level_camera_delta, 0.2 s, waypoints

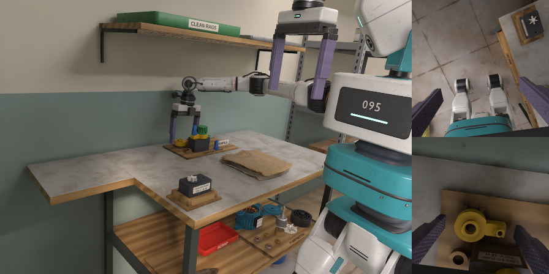R -69 392 1290, -4 100 -5, 74 7 66, 114. L 205 60 674, 0 100 0, -46 0 89, 128. Base. Camera 431, 3 27 96, 100 -9 0

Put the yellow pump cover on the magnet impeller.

R500500500500500500460 L500500500 B500500500
